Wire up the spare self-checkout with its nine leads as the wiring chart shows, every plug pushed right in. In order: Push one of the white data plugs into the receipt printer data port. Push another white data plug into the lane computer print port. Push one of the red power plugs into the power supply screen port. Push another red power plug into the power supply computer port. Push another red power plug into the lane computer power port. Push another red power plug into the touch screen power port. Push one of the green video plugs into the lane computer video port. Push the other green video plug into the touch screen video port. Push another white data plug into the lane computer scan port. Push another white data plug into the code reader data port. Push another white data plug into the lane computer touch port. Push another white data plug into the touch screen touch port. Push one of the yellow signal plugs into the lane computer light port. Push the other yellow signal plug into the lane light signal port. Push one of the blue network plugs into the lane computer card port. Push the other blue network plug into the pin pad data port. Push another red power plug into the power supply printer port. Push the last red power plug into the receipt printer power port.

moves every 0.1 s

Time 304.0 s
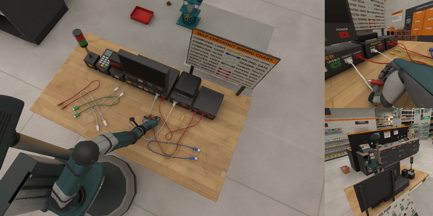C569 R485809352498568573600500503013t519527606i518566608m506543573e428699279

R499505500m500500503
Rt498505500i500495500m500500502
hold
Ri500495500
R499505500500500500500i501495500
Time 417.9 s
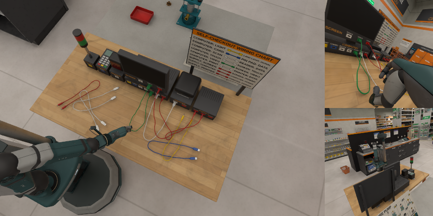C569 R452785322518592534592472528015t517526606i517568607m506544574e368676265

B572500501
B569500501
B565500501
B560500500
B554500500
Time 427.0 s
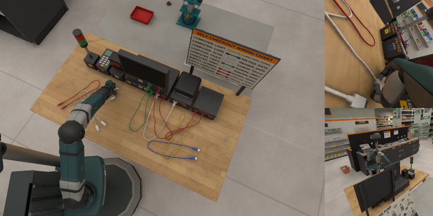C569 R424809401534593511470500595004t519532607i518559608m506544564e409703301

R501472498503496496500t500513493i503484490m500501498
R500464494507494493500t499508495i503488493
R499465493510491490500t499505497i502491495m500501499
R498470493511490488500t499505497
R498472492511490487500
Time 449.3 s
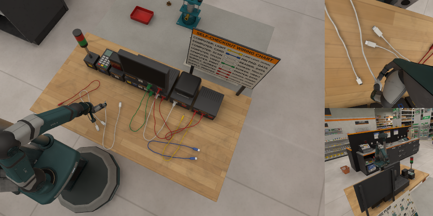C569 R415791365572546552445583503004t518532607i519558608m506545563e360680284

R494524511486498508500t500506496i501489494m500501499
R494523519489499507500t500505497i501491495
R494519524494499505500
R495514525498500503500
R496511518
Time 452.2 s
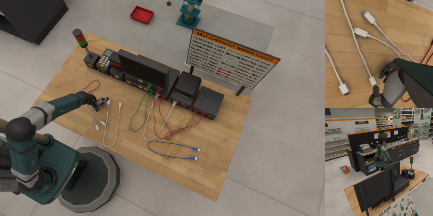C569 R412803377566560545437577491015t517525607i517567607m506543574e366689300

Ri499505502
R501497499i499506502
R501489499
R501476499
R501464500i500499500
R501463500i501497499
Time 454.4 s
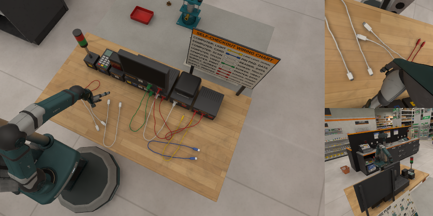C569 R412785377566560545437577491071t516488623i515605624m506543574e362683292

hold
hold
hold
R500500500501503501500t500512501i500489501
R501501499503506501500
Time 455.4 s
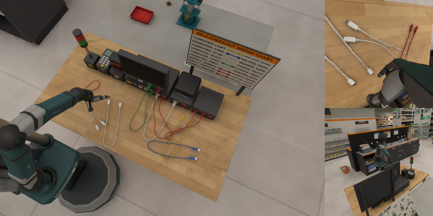C569 R414786376573560531433571520033t515513624i515580625m506543574e362683292

R503501498507518505500t500510500i500488500
R502501498507517505500t500509500i500493500
R502501499508517505500t500507500i500495500
R503501499508518506500t500500499i500497500
R503502498508518506500t501504499i501491499m500500498
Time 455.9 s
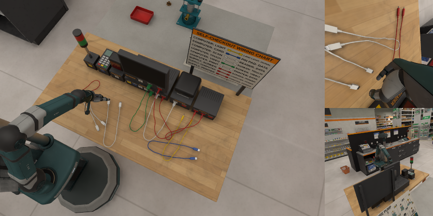C569 R415787374575565515438560550018t515523624i515569625m506543574e362683291

R503502498508517506500t500501500i500498500m500501500
R503501498508517506500t501507499i501495499m500500499
R504500498508517506500t500499500i500501500m500500501
R504501498508517506500t500500501i499502500
R504501497508517507500
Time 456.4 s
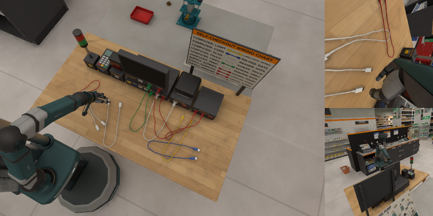C569 R417788373570572503451544575015t515525624i516567625m506543574e363683290

R504501497508517507500
R504501498508516507500
R504501498509516507500
R504501497509516507500
R504501496509516507500
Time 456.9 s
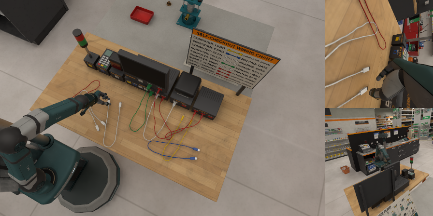C569 R419789371559580495472526592015t515525625i515568625m506543574e364682289

R504501497509516507500
R505501497509516507500
R505501497509516507500
R505501496510516508500
R505501496510516508500
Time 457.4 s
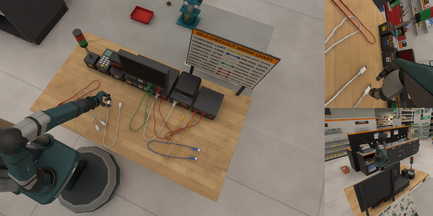C569 R421790370546589494498508600015t515525625i515568625m506543574e364682288

R505501496510515507500
R505501496510515507500
R505501496510515508500
R505501496510515508500
R505501495511515508500
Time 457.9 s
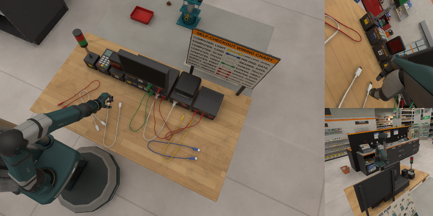C569 R423791368532595500525491597015t515525625i515568625m506543574e365682286

R505501495511515508500
R505501495511514508500
R504502495511514508500
R505502495511514508500
R505502495511514508500
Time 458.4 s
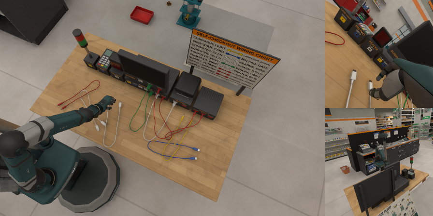C569 R424792366519597513551479584015t515525625i515568625m506543574e366682285

R505502495512514509500
R504502494512514509500
R504502494512513508500
R505502494512513508500
R505503494512513509500
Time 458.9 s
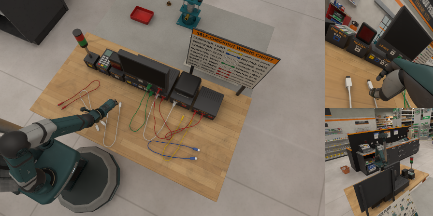C569 R426793364509595530573473563015t515525625i515568625m506543574e368682285

R505503494512513509500
R504503494513512509500
R504503494513512508500
R504503494513512509500
R504503494513512509500
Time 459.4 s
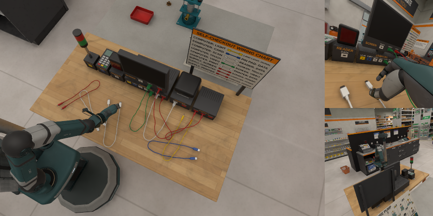C569 R428794362503586550588474539015t515525625i515568625m506543574e371683286

R504503495513511508500
R503503496509507505500
R501501498
hold
hold
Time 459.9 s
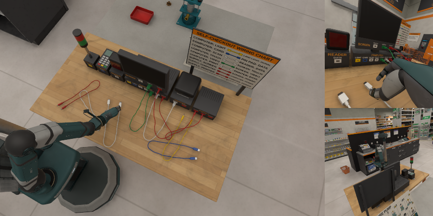C569 R429794361503581559593476529015t515525625i515568625m506543574e372684287

R502501498505504504500
R503503496511509507500
R503504494514510509500
R503505494514510509500
R503504494515510509500
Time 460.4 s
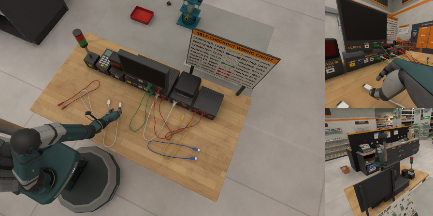C569 R430795360503568573598485511015t515525625i515568625m506543574e375686289

R504504494515510509500
R503504494514509509500
R503504495514508509500
R502503497511506507500
R502502498507504504500
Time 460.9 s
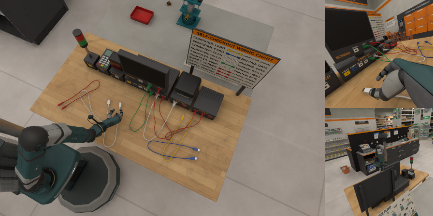C569 R431797358505550586600499495015t515525625i515568625m506543574e379690292

R501501498504502502500
hold
hold
R500500500
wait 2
R501503508500499500500
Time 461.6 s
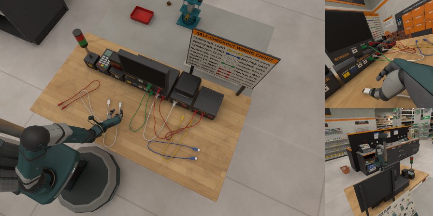C569 R432797358506548587600500493015t515525625i515568625m506543574e380691292

R502506516500498500500
R504510523500497500500
R504512525500497500500
R503514518
R501514509500499500500
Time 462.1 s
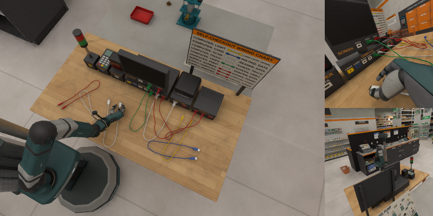C569 R433803368502548587600500498015t515525625i515568625m506543574e383696299

R500513503
R500512501
R500508500
hold
R500502499
Rt498500499
Rt498507499i499497500
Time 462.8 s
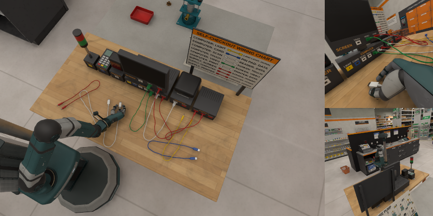C569 R433806369502548588600500498015t517525625i515567625m506543574e386700302

Ri500497500
Rt499505500i500496500
Rt499504500i500495500
Rt499503500
Rt499504500i500495500
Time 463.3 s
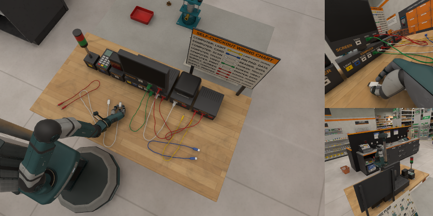C569 R433806369502548588600500498006t516532624i516564626m506543574e386700302

Rt499504500i500495500
Rt499504500i500494500
Rt499503499i500496499
Rt499509497i501490497m500500498
Rt500515494i502485494m500500497
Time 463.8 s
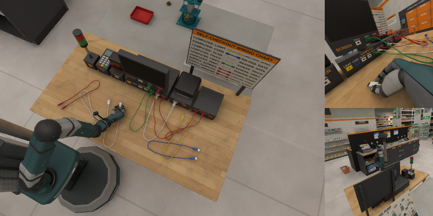C569 R433806369502548588600500498003t516534624i516561626m506543573e386700302

Rt500516494i502485494
Rt501516494i503483494m500500497
Rm500500497
Rm500500497
Rt500515495m500500497
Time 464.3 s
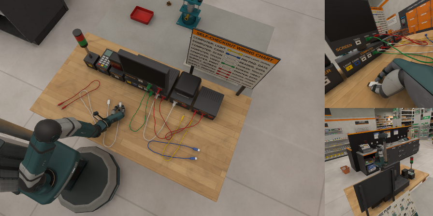C569 R433806369502548588600500498002t517535624i517560626m506544568e386700302

hold
Rm500500497
R500500500
R500492500m500500497
R502482498
R510475489503504500500t501511497i501488496m500501498
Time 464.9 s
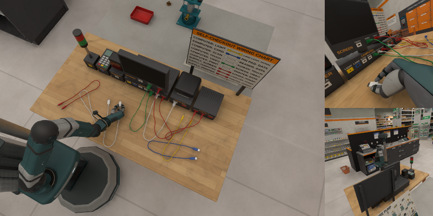C569 R434802368502548588600500497002t516535624i517560626m507544564e384698300

R521474479506507500500t501507498i500492497
R529479472508510499500
R531484470509511499500i501492498
R526489474508509499500t501510497i502491497
R519493482506506499500t501511497i502489497
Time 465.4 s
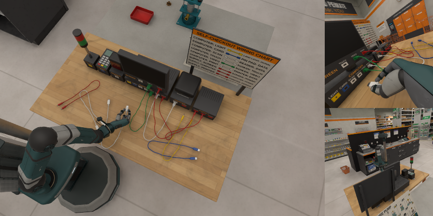C569 R447793356517536592598500481003t516534624i516561626m507545563e386694292

R510497490503503499500t501512497i502487496
Rt501508498i501492498
hold
hold
R500500500500500500500
B499500500
